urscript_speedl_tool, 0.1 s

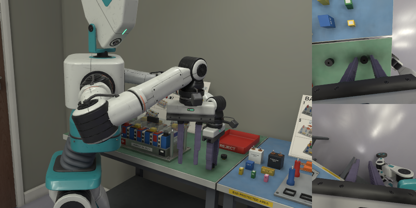R 101 372 862, 0 100 0, -100 0 9, 32. L 244 561 1248, 0 100 0, -53 0 -85, 44. Base. Camera 1399, 1 24 97, 100 -3 0

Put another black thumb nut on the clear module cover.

speedl(in_tool([0.000, 0.000, 0.000, 0.00, 0.00, 0.00]), a=5) # right
rq_move(192) # right
speedl(in_tool([0.000, 0.001, 0.009, 0.00, 0.00, 0.00]), a=5) # left
rq_move(168) # left
set_base([0.000, 0.000, 0.00])
